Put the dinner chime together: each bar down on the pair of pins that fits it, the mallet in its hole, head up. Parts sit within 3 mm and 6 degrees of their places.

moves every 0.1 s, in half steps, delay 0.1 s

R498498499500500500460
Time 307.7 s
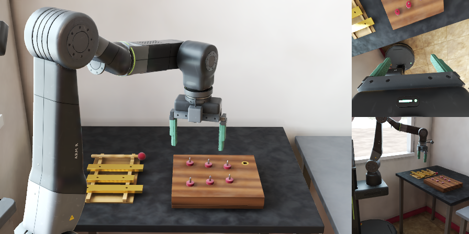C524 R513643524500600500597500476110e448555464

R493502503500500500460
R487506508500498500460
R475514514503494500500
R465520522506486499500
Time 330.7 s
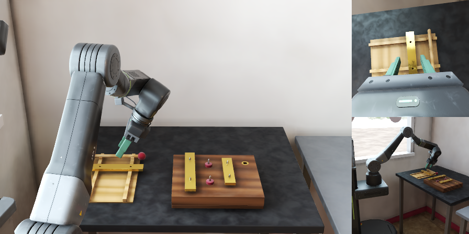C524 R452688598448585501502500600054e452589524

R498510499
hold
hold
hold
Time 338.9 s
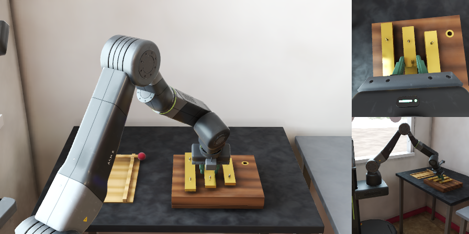C524 R525695579501585552600500498031e475579503

R498498499500500500515
hold
hold
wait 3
R497496498
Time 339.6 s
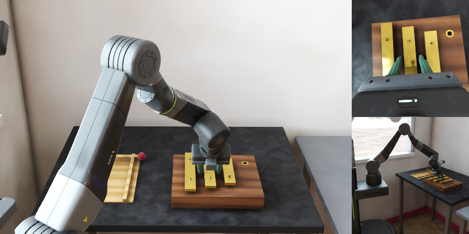C524 R525695579501585552600500498046e475579503

R498488496
R497476493
R496454492499502502500
R490440493497506500488
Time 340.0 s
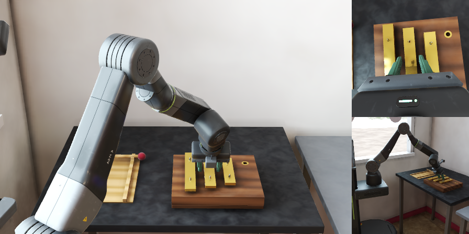C524 R525690578501586552600500498046e473576500

R477446501490514500500
R460464511484520501500
R452478520479528502500
R448488522476534503500
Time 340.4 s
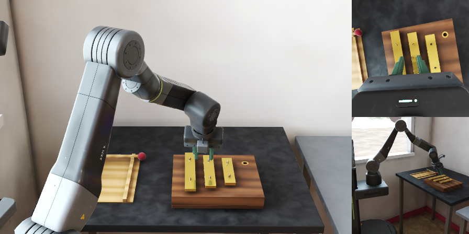C524 R519682579505590544599501487034e467573498

R444494527474538506500
R439500528471542509500
R435504530469544513500
R431504532471544514500
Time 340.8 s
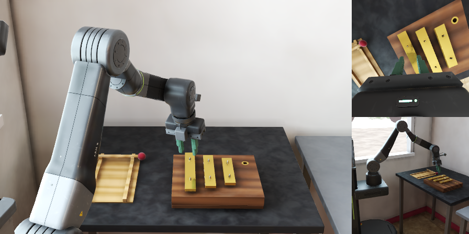C524 R507681585510597522591500459034e459574505

R428504533473546518500
R428502533473546520500
R427502534476546524500
R426502536477546526500
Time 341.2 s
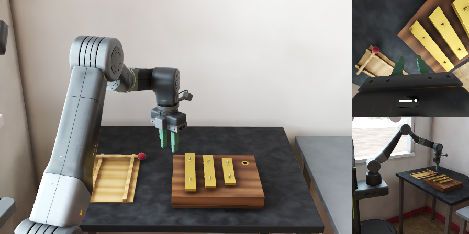C524 R490682594498600498569500428034e454585519

R423502537479546527500
R423500537482546529500
R424500539485544531500
R424502539487544532500
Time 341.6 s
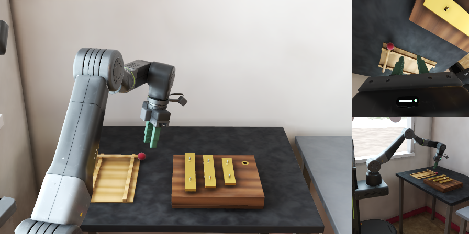C524 R476682601478597489545500411034e453592527

R424504542490546532500
R426506543493546531500
R430510541495540531500
R439516538499534526500
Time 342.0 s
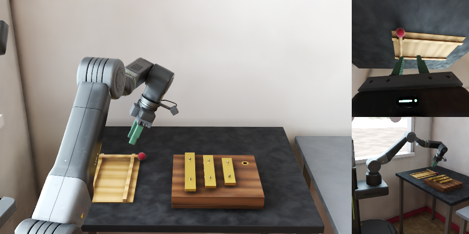C524 R460684611454588493514499401034e454600532

R451522532502524518500
R462528522502514511500
R478528511501508506500
R490520503
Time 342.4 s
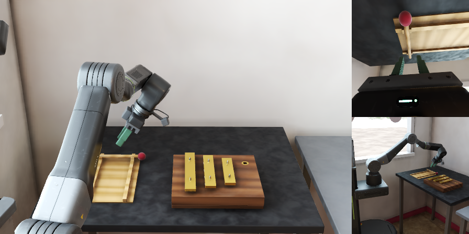C524 R450689617443582500499500400034e453604535

R497508500
hold
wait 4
R502500497
hold
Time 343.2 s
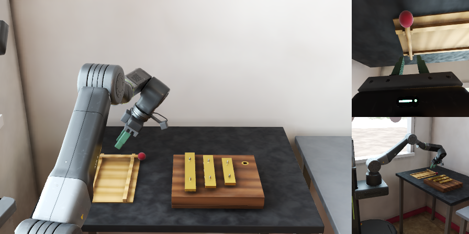C524 R450691617443582501498500400034e453605536

hold
hold
R497506498
R494516498
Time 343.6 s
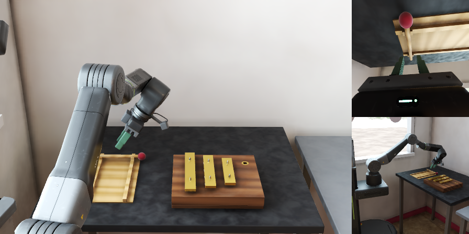C524 R450691617443582501498500400034e453605536

R488532499
R487542498
R490542498
R494532498
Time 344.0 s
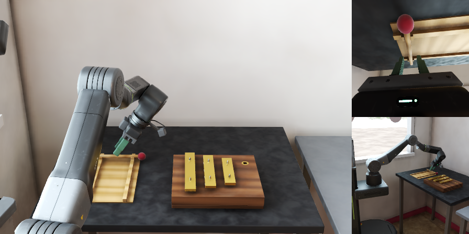C524 R448699617443582501498500400034e452607538

R496524499
R496516499
hold
R500500497
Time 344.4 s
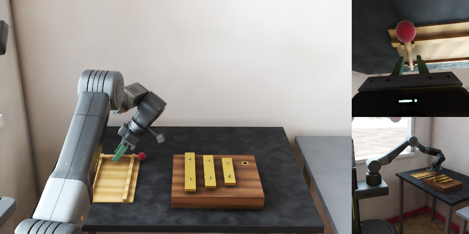C524 R447704617443582501498500400034e452610539

R501498498500498500466
hold
R500498497500500500500
hold
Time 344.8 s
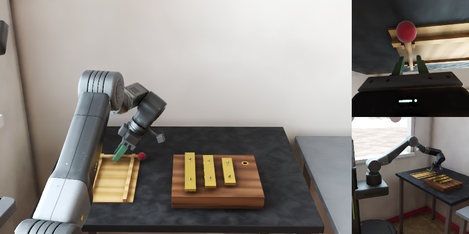C524 R447704617443582501499500400022e452611539

hold
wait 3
R501486498
R501472498
R501448498500500497500
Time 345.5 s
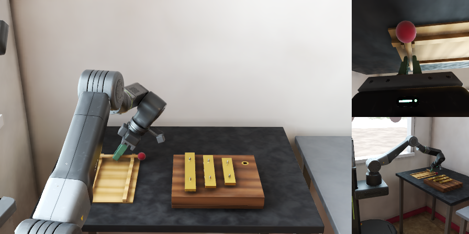C524 R447703617443582501498500400010e452610539

R504428498500498493500
R516410494500494483500
R530402492501492471500
R548404487502488462500
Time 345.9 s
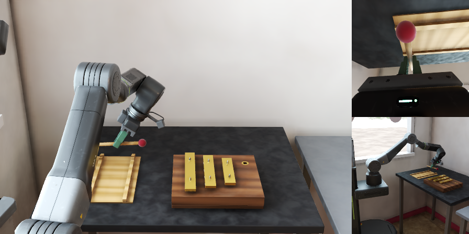C524 R449686617450587499501500400010e449600533

R566412483503486458500
R588430479504486456500
R604448477504488456500
R615468475505488455500
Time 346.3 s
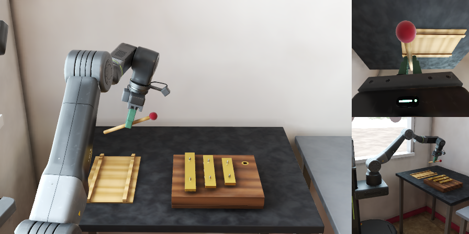C524 R462671614475597498509501400010e447593529

R620482474506486453500
R622490473508486454500
R620492474509486455500
R620492474509486455500
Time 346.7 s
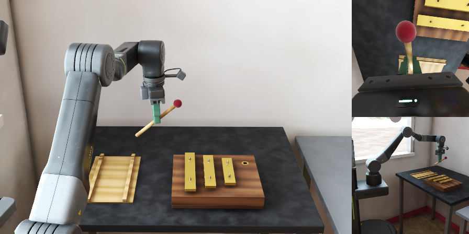C524 R487666609507600502519500402010e449588523

R620492474509486455500
R622490476512486455500
R620490474514486456500
R620488474515486457500
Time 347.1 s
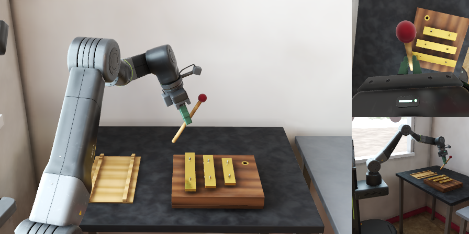C524 R516663603541590512530500405010e455582516

R619488476515486457500
R618488478518486457500
R613490479519488459500
R600508480516488467500
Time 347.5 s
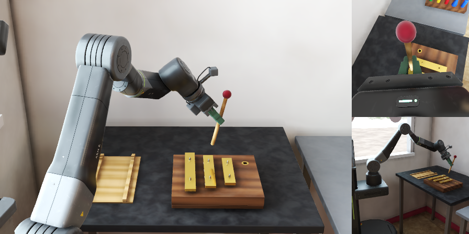C524 R538661599563574525538500407010e460580512

R581528481511490474500
R552544488508494486500
R526548491505496493500
R509536494
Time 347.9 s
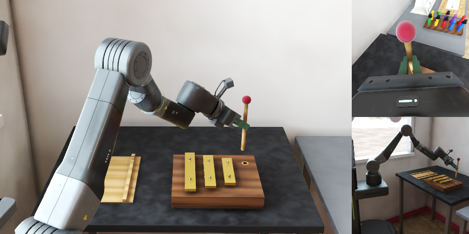C524 R556665596573558535543500410010e471583510

R502522497
hold
hold
hold
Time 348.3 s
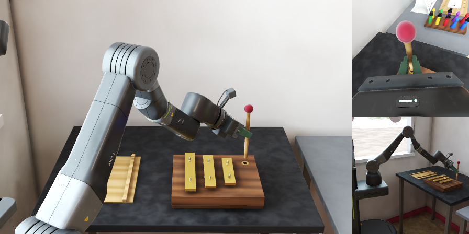C524 R557671595574557536544500410010e474585511

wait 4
R496498499
hold
hold
hold
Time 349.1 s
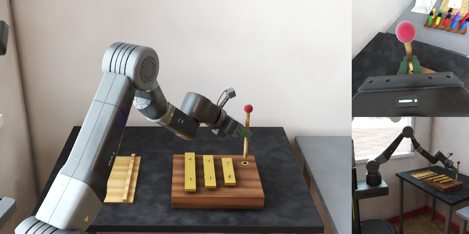C524 R557671595574557536544500410010e474585511

R498504499
R498510499
R498518499
R497520498
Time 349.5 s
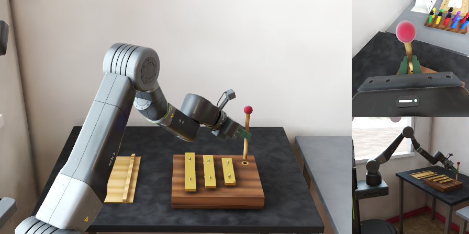C524 R557673595574557536544500410010e474586512

R497518498
R498514499499500502500
R498514499
R498516499
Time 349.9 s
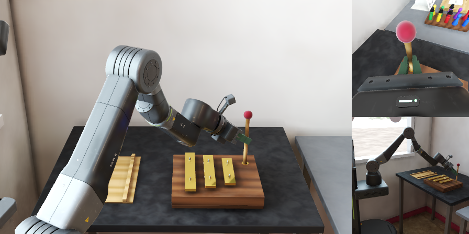C524 R557677595573558536544500410010e476587513

R497522498
R497524498
R497522498
R498516499
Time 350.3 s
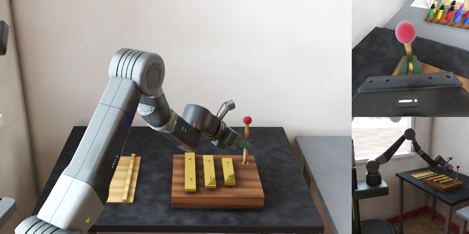C524 R557682595573558536544500410010e477590514

R498506499
hold
hold
R498498499500500500531
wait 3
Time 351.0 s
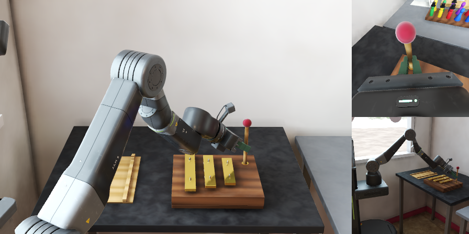C524 R557683595573558536544500410010e478591515

hold
hold
hold
hold
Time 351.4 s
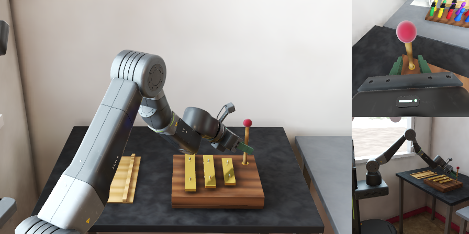C524 R557683595573558536544500410041e478591515

R495494497
R489490492
R478480487
R462470481
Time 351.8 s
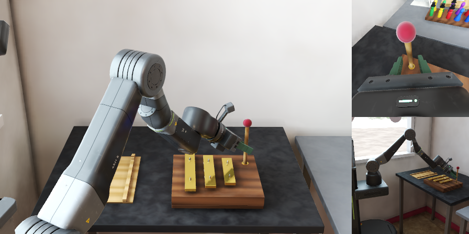C524 R555682595573558536544500410041e476589514

R453460477500500503500
R450448474497500508500
R456444476494500513500
R464446482491500516500
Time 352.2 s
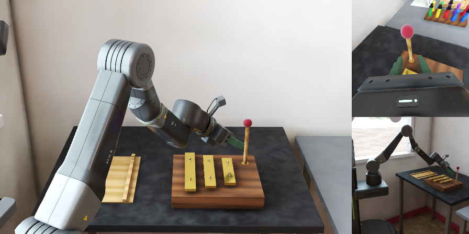C524 R547675591572560535544500410041e470582509

R473448486490502518500
R476444488489502519500
R478438487490500522500
R479430488488500524500
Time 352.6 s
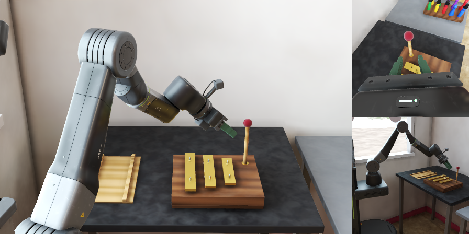C524 R541663588564571531544500410041e462574504

R480428491488500524500
R480432491488500524500
R482442490490500518500
R486452492494500513500
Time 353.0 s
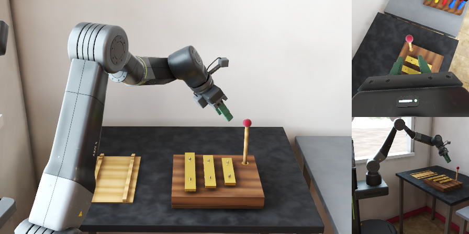C524 R537649586550583525544500410041e459570499

R491466496
R495478497498500503500
R498488496
hold
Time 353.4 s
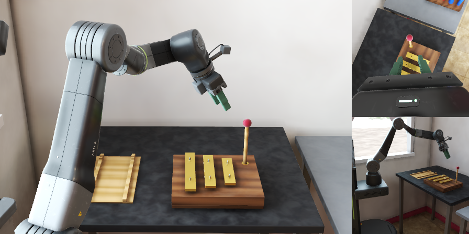C524 R535641585545587522544500410041e458569498

hold
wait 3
R498500499
hold
hold
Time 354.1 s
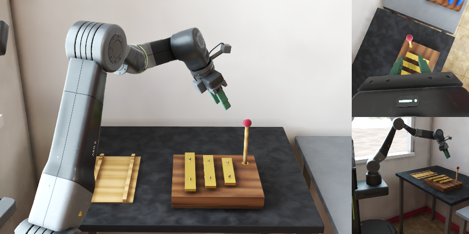C524 R535641585545587522544500410041e458569498

hold
hold
hold
hold
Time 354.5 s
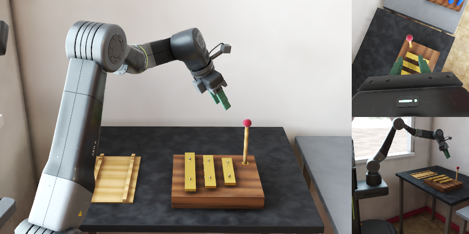C524 R535641585545587522544500410041e458569498

hold
hold
hold
hold
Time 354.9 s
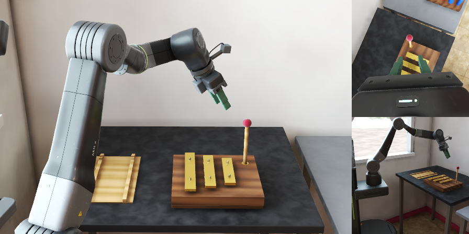C524 R535641585545587522544500410041e458569498

done
